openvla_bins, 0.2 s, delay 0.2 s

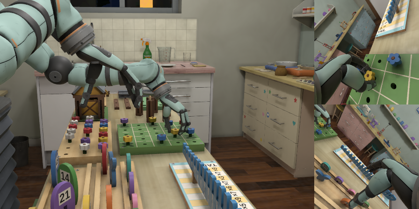R -90 -5 638, 0 98 22, 99 -3 15, 81, tips 13 -10 103, 18 89 104, 3 90 105. L 57 82 1051, 0 98 22, -90 -10 43, 24, tips 12 -21 104, 20 -58 105, 6 -58 105. Base. Camera 334, 0 -98 -22

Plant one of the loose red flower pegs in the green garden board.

128 128 128 128 128 128 255 128 128 128 128 128 128 128 128 128 126 120 126 128 128 128 109 128 128 128 128 128 128 128 128 128 128 128 128
